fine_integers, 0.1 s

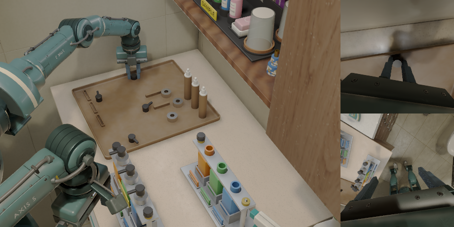R 416 -9 353, 0 0 -100, 0 -100 0, 110. L 70 809 19, 0 0 -100, 90 45 0, 25. Base. Camera 750 -380 1063, -30 67 -67, 92 39 -2
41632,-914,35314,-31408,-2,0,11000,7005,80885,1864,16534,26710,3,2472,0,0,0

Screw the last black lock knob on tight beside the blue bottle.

41630,-912,35314,-31407,-2,0,11000,7123,80609,3064,16531,26711,2,1601,4,2,-3
